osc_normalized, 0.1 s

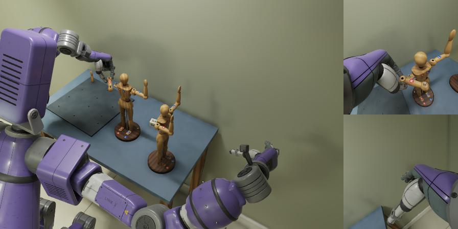R 311 -695 359, 67 47 -57, 57 -82 0, 96, tips 15 -12 123, 21 106 124, 4 106 125, -13 107 122. L 512 -100 296, -10 -29 -95, -95 33 0, 7, tips 15 -31 124, 15 -63 125, 6 -45 63, -10 -43 56. Base. Camera -340 -616 1094, 68 19 -71, 33 -94 6

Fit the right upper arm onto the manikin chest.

[0.000, 0.000, 0.000, 0.000, 0.000, 0.000, -1.00, 0.000, 0.000, 0.000, 0.000, 0.000, 0.000, 0.000, 0.000, 0.000, 0.000, 0.000, 0.000, 0.010, -0.039, 0.047, 0.002, 0.001, -0.112, 1.00, 0.000, 0.000, 0.000, 0.000, 0.000, 0.000, 0.000, 0.000, 0.000, 0.000, 0.000, 0.000, 0.000, 0.000, 0.000]
